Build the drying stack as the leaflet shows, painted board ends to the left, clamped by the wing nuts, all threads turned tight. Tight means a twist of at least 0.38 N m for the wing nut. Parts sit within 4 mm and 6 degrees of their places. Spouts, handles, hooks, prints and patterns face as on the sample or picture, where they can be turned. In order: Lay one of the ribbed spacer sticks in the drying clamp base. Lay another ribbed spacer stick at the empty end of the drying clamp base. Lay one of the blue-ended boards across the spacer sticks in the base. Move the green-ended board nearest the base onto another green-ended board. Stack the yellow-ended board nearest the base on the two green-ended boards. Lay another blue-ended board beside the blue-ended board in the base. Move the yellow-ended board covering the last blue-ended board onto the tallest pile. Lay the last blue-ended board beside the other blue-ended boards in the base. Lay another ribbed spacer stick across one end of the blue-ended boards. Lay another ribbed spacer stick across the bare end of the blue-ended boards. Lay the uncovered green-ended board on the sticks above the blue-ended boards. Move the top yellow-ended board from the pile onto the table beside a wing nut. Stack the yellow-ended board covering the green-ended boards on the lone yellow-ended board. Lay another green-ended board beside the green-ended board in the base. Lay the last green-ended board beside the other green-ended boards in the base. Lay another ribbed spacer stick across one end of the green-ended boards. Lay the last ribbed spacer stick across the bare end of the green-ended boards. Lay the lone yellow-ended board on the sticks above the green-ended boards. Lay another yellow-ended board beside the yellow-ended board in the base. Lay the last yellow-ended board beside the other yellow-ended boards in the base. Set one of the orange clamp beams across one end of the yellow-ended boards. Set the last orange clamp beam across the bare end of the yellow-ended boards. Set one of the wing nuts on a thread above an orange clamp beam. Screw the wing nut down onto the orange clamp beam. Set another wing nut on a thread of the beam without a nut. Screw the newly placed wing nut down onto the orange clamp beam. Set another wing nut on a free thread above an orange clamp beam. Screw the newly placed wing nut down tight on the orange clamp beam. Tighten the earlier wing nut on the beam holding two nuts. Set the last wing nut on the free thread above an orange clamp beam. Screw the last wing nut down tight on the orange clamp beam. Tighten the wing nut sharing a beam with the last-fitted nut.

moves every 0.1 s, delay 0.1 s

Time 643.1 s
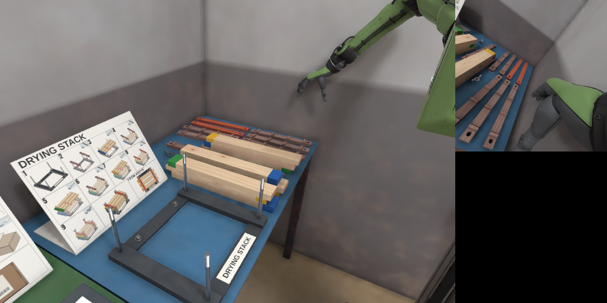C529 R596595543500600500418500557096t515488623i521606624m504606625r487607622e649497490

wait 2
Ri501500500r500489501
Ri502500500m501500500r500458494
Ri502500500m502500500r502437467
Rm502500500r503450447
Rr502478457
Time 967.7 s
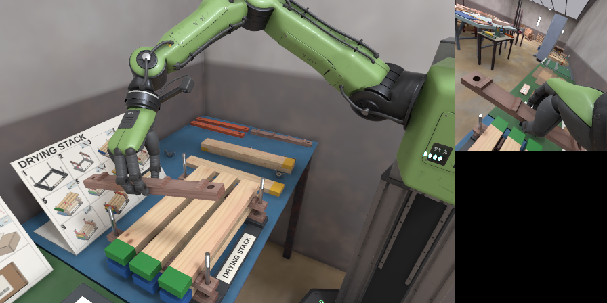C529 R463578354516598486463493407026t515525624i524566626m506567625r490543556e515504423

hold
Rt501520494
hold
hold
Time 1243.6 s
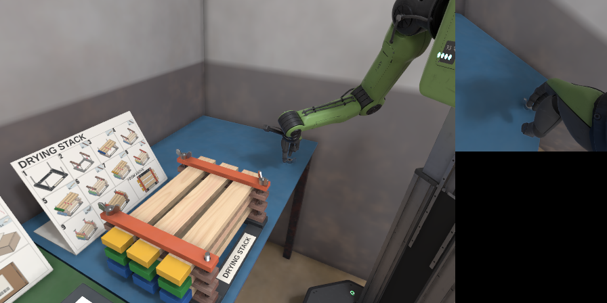C529 R562637483501600505542495591035t515522625i523572626m507572625r490540566e620574475

hold
B503500493
B511500477
B520499458
B526499445
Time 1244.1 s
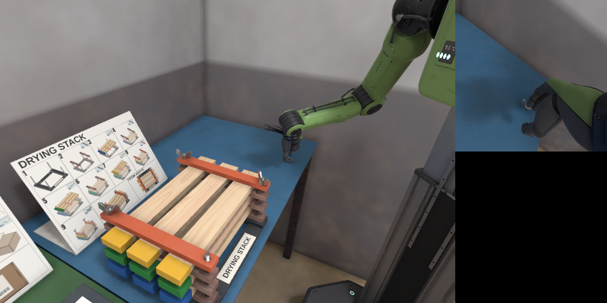C529 R562637484501600505543495590035t515522625i523572626m507572625r490540566e621574475

B527499443
R500500500500500500500 B524499449
B518499463
B508500483
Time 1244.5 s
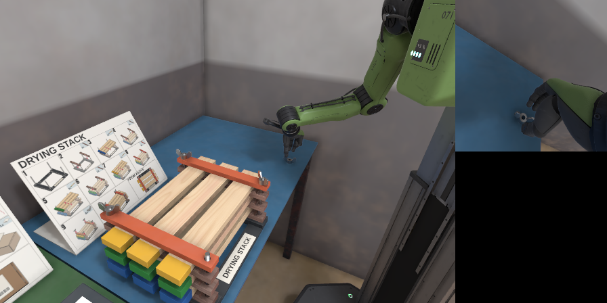C529 R567637494502600505558494582035t515522625i523572626m507572625r490540566e624574475

hold
R500499500
hold
R499500500
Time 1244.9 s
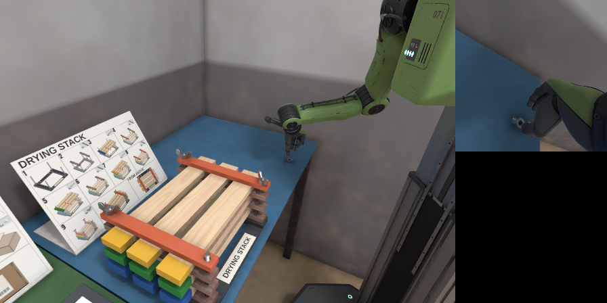C529 R569637496502600505560495580035t515522625i523572626m507572625r490540566e624574475

hold
hold
hold
R501509500498498501500
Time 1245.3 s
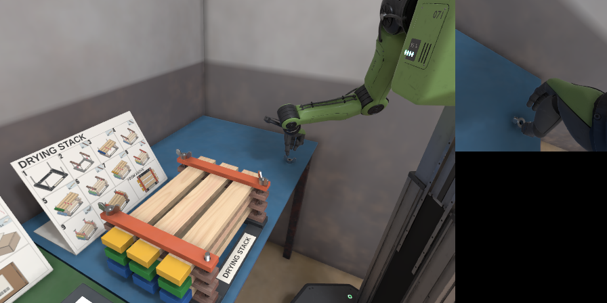C529 R568637496502600505560495580035t515522625i523572626m507572625r490540566e624574475

R501519500497497502500
R501520500
R501517500498500501500
R500515500498501501500
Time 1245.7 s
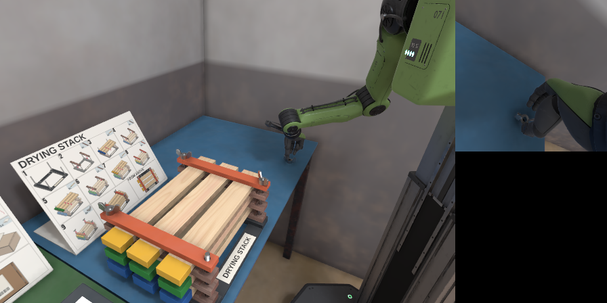C529 R569643496500600502558498581035t515522625i523572626m507572625r490540566e625575474

R500514500
R500508500499500500500
hold
hold
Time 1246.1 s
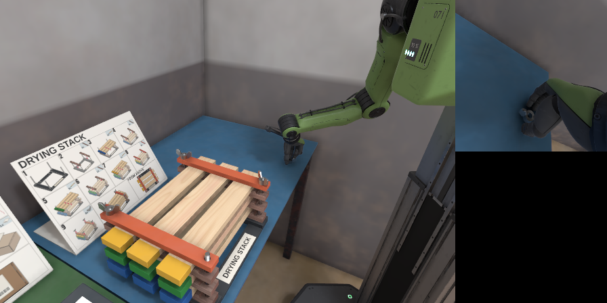C529 R569649496500600500559500581035t515522625i523572626m507572625r490540566e624576472

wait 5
Rt500506500i500494500m500495500
hold
Rt500506500i500493500m500495500
Rt500505500i500493500m500495500
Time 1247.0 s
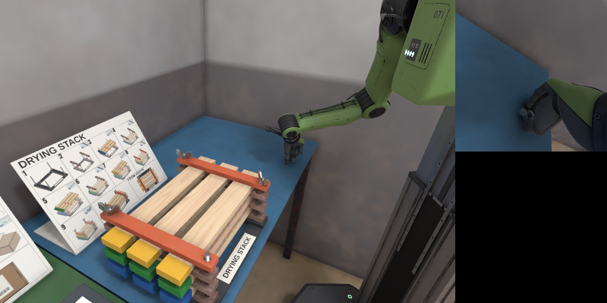C529 R569649496500600500559500581027t515526625i523568626m507568625r490540566e624576472

Rt500505500i500493500m500495500
Rt500505500i500493500m500495500
Rt500500499i500498500
Rt500505499i500497499m499498499r500500499
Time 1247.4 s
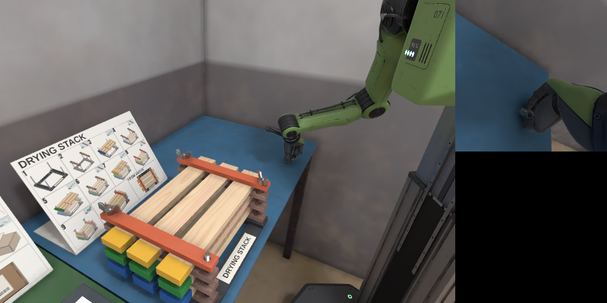C529 R569649496500600500559500581017t515530625i524561626m507563626r490540566e624576472

Rt501510497i499495498m499497498r500500497
Rt501513497i499495498m499497498
Ri499494498m500495498r500500497
Rr500500497
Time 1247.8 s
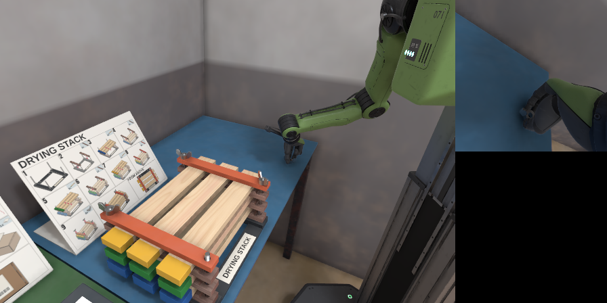C529 R569649496500600500559500581015t515531624i524560626m506563625r490540564e624576472

Rr500500497
Rr500500497
hold
R499495499r500501497
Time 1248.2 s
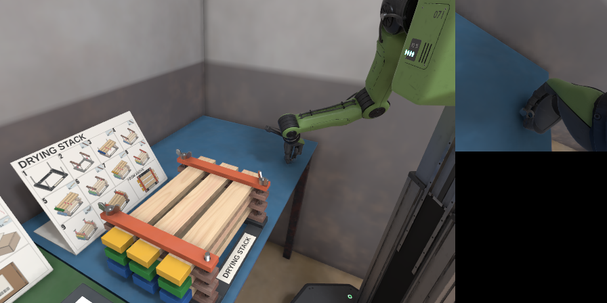C529 R569649496500600500559500581015t515531625i524560626m506563625r490541560e624576472

R499485499502500499500
R498479499502499499500
R494478499501496500500r500501498
R485479498500492501500
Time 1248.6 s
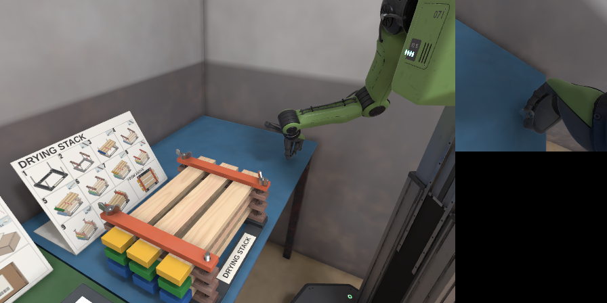C529 R568642496501600502558498582015t515532625i524560626m506563625r490542557e624575474

R475479497498488502500
R467480496497484502500
R463481495496482502500
R462483495496481501500
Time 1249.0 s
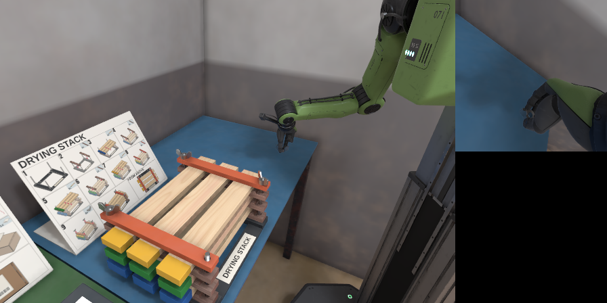C529 R559634495498600499543501590015t515532625i524560626m506563625r490542556e622574476

R461483496497481501500
R460483496498482502500
R459483496498482502500
R458482496499481501500
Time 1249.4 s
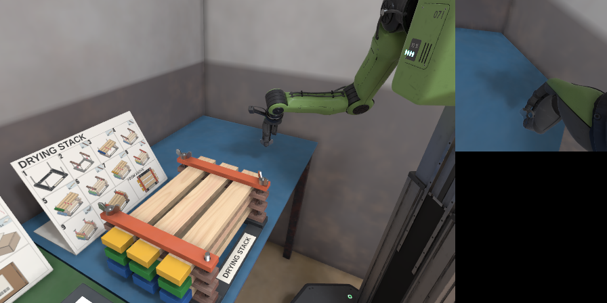C529 R539626493497600493514507599015t515532625i524560626m506563625r490542556e613575477

R458481496499481501500
R458480496500481501500
R458479496500481501500
R458478496501482501500
